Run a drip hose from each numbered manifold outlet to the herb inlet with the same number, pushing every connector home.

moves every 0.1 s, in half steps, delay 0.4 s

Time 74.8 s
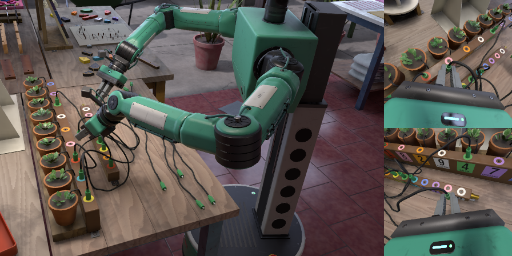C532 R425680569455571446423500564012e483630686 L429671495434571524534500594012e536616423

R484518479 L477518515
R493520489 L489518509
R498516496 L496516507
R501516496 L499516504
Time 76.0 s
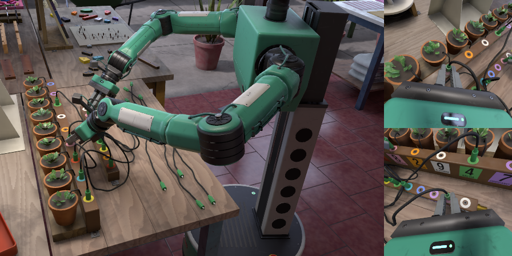C532 R419686561453570446424499565012e479634676 L420679499432569525535500594012e527619428

R502538501507500492500 L503538500
R502544501 L503544500498500490500
R502548501507500492500 L501548498
hold
hold
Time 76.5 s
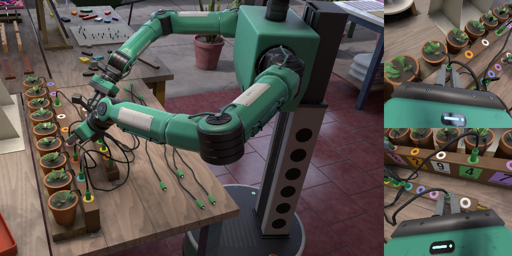C532 R418687561454570446424500565012e479635676 L420679499432569525535500594012e526619428

R502520501505500494500 L501520498498500493500
R502502501503500497514e496490499 L500504500500500497514
R502498501501500498500e496488499 L500500500e499492502
Re497492497 L502494501
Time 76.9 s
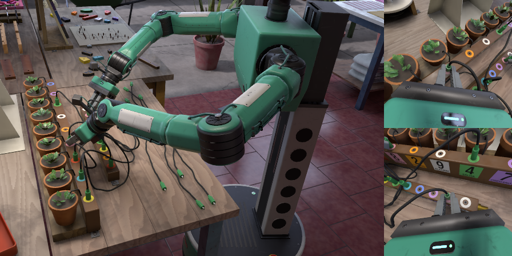C532 R418688561454570446424500565012e479636675 L420680499432569525535500594012e526620428

hold
R506494505 L509494502
R514482515 L515484497
R523466525501498498497 L525472492
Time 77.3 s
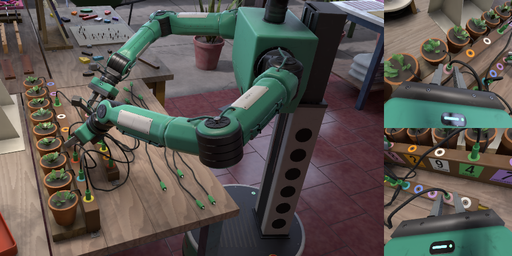C532 R418689561454571446424500564026e479635676 L419681499433570525535500594026e527620428

R534442537508494499500 L540452487497500497497
R539430544518488500500 L553438485492504491500
R534432540526482501500 L551436483486506483500
R525442532531478500500e496428502 L543442487483508477500
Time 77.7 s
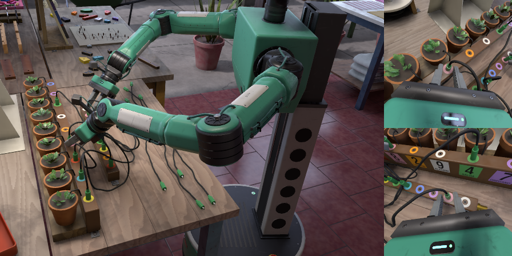C532 R419687562454571446424500564026e479634678 L420679499433570525535500594026e528619427

R519448527534478500500 L536448489480510475500
R519450527534478500500 L535450490480510475500
R521458531533478499500 L538458490481510473500
R520462535533478499500 L540464490480510475500
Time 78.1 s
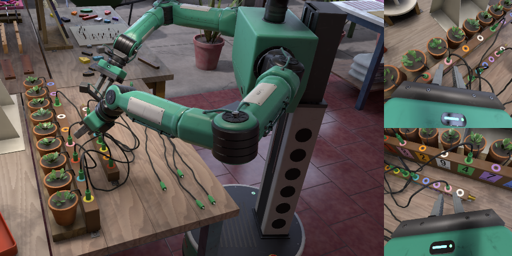C532 R426673570458577451419492558023e481623684 L430668495438576522537503593023e535613424

R519470543534478500500 L546472489480510475500
R519476545533478502500 L552482489480510475500e490470512
R518482550533478502500 L554492489480510475500
R518490555534480500500 L557500488480510475500
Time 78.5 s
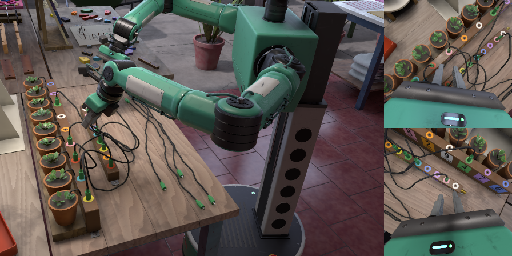C532 R430663576465587465411480540023e481609683 L437657492455588514545508589023e534605425

R517496560533480499500e509472505 L561510487480510475500
R515502563531478500500e511478509 L563516485478510473500
R515506566533478502500e511482512 L564518487480510475500
R517508567534478500500 L563520488480508475500
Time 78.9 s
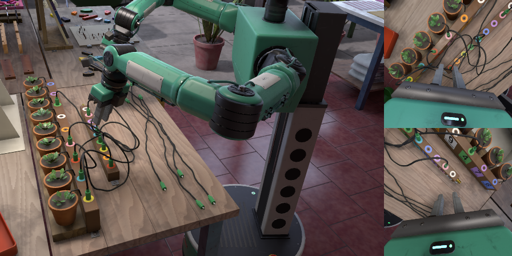C532 R434658586468593482406472519023e482602683 L448653490473596503553512584023e533599426

R515510563534480500500 L563524488480508475500
R516516558533480499500 L560526488480510475500
R513520556531480500500 L557530488481510473500
R511524554533478502500 L554532489481510473500
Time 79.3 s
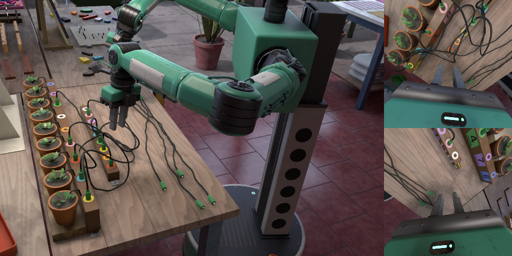C532 R437659599469595500405469496023e485596686 L461656486491599490562514577023e532598427

R511528552533478502500 L552534489480510475500e476498516
R511532549534478500500 L549536489480510475500
R511536546534478500500 L546540489480510475500
R510538543531478500500e493500489 L543544490480510475500
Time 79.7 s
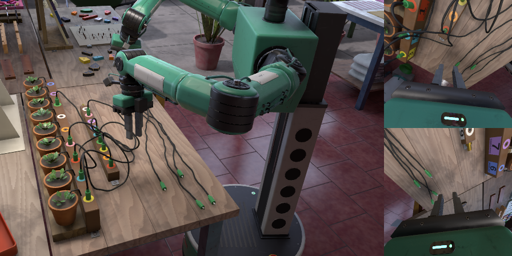C532 R439662611468593518407473475023e486594688 L473662483509597475569512571023e530598428

R509542542531480500500 L542546488480510475500
R507542541533480502500 L540544490481508476500
R507542538531480500500 L538542493481508479500
R508538533528482501500 L532540493483508480500
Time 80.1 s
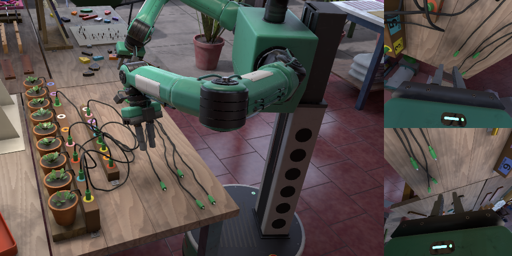C532 R441669622462586535414481453023e487595688 L483670481524589460576508564023e526599431

R506536524520486501500 L522534495489506485500
R504534514510492501500 L513528498
R503520505 L506516500498500499500
hold
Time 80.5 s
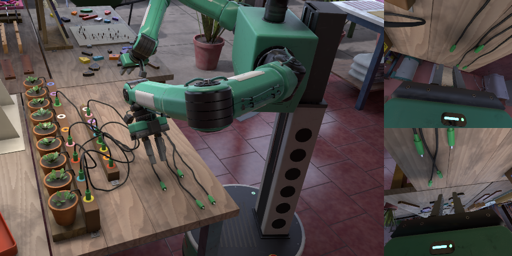C532 R442678630456576547422493438023e485596686 L492680478536576446582503558023e519602435

R503498500500500500500
hold
hold
hold
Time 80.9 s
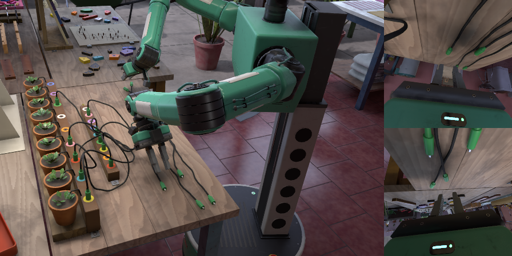C532 R443685634452571552426500432023e483599684 L495686478539571441583500555023e515606437

R500510500 L503506500500504500500
R498524499500502500500 L503516497500510500500
R498540499 L504528493500516500500
R497546497 L505536491500520500500
R498540499 L507538492500518500500
R500528500500502500500 L504534495500514500500e489512509
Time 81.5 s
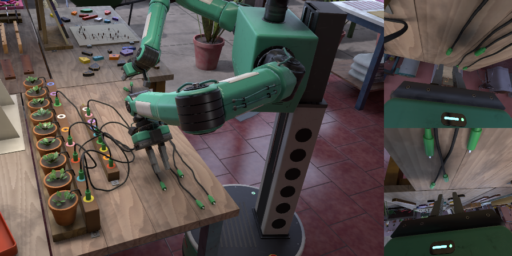C532 R443686634452571552426500432023e483599684 L495686478539571441584500555023e515606437

R497514497e492508485 L503526497499508502500e491508508
R492506493 L502520501e491510508
R497506495 L502516501e492510506
R503514500 L503514500e495508503
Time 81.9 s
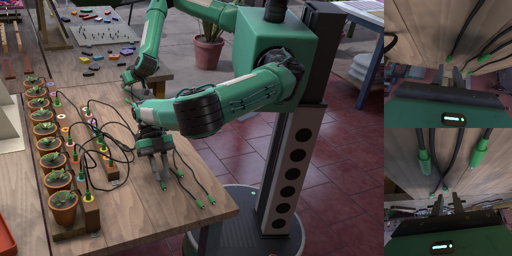C532 R442695633453571552426500433023e480605681 L495693476531571436590500544023e514609438

R503510503
R503504503
hold
R502502501500500500476 L502504501503500500477
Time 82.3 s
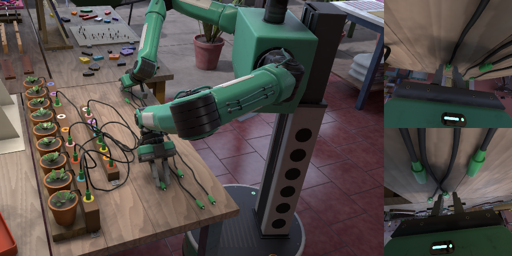C532 R441698632453571553425500434023e479607679 L495699475528570435591500540023e513611439

hold
hold
hold
hold
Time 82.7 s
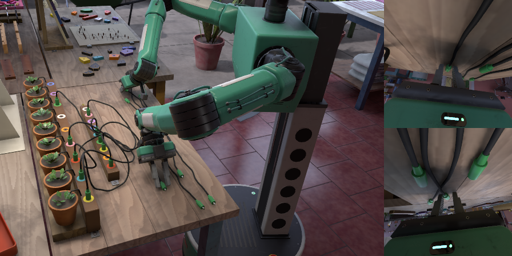C532 R441699632453571553425500434023e479607679 L495699475528570435591500540023e512611439

hold
R504482498497500500500 L497484503500500503500
R507460492493500502500 L493462508503498505500
R503442487482502508500 L492438519508492512500
R503438484473506513500 L489426528513488519500
R503440481467506517500 L487420534516484524500
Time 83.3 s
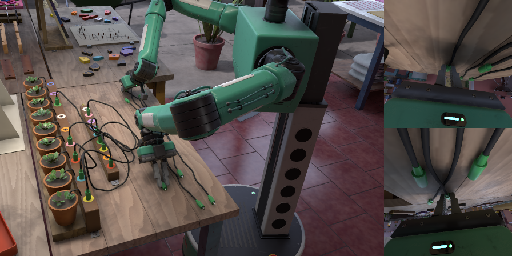C532 R441699632453571553425499434013e479607679 L496699476529571435591500541013e512611439

R500442482466506515500 L483422535518482526500
R497444482466506515500 L477428536518482526500e522468490
R494444479466506515500 L475432539518484526500e514468499
R493444478466506515500 L471440543516484527500
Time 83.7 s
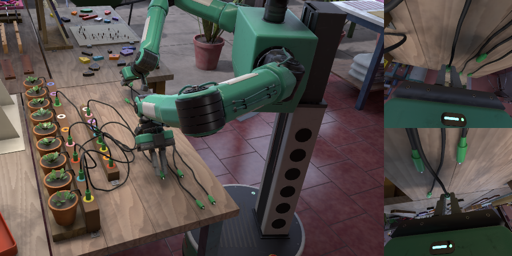C532 R441689630450574545424488436013e483602685 L493688479525577441589505545013e516606436

R488444477464506514500 L467448548516482527500
R481446476462508510500 L460458553518482526500
R472450474464508506500 L456466557518482526500
R464454469463508500500e511494512 L449476562518484526500
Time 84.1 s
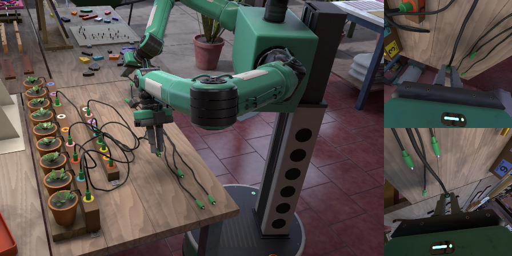C532 R441677625443577528425464445013e489599695 L488673487516587454581515557013e522599433

R455460467463510497500 L446482567519484527500
R443466465465512491500 L444486568519482527500e468494528
R435474463466510487500 L443488570519482527500e467496530
R430476461466508484500 L440488570516484527500e464496533
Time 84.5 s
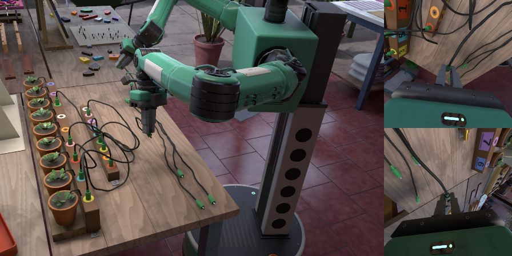C532 R437665620438578510425446462013e494599701 L480664498504594467568522570013e521595435

R428478462467510483500 L441490568516484527500e463498537
R428478462467510483500 L441488568519484527500
R429480460467510483500 L443486567519484527500
R429478460467510483500 L443486567519482527500
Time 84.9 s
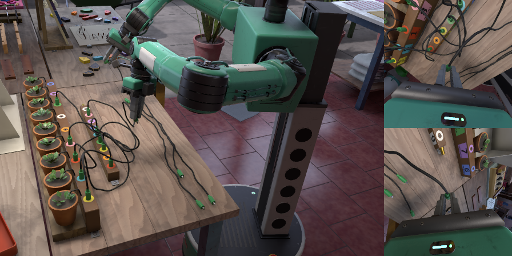C532 R425658612444582494419443483013e493599700 L467661512488597479554524581013e514594441

R429476460469510481500 L443488567518482528500
R428476462469510484500 L445494564518484528500
R430480461469510484500 L451502558518484526500e470512535
R441492465467510483500 L460518550518484526500e473518532
